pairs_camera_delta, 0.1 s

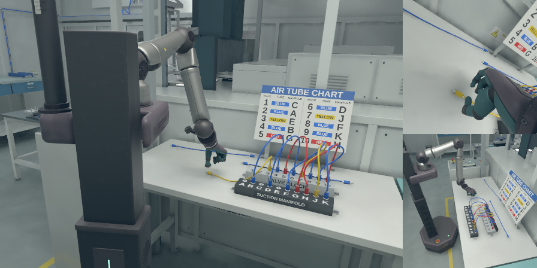R 50 145 1279, -8 94 33, 61 -21 76, 14, tips 17 26 106, 17 68 108, 6 43 74, -10 40 66, -22 39 60. Base. Camera 554, 2 -96 -29

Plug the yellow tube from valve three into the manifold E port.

position x=-5 y=+25 z=+11 rotation rx=+0.3 ry=+0.9 rz=+0.6 thumb thumb_x=+0 thumb_y=+0 thumb_z=+0 index index_x=+0 index_y=+0 index_z=+0 middle middle_x=+0 middle_y=+1 middle_z=+0 ring ring_x=+0 ring_y=+0 ring_z=-1 little little_x=+0 little_y=+0 little_z=+0 | base forward=+0 left=+0 turn_left=+0.0
